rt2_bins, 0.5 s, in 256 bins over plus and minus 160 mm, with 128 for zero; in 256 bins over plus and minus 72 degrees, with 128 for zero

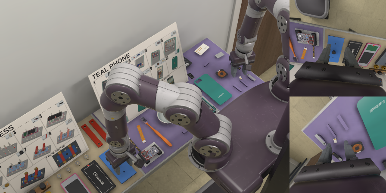R 341 -301 32, -1 0 -100, 43 90 0, 40. L 287 373 91, 0 0 -100, 0 100 0, 45. Base. Camera -296 679 1401, 48 -35 -81, -63 -77 -4

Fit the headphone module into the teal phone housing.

0 123 126 118 128 128 129 209 128 128 128 128 128 128 133 128 128 128
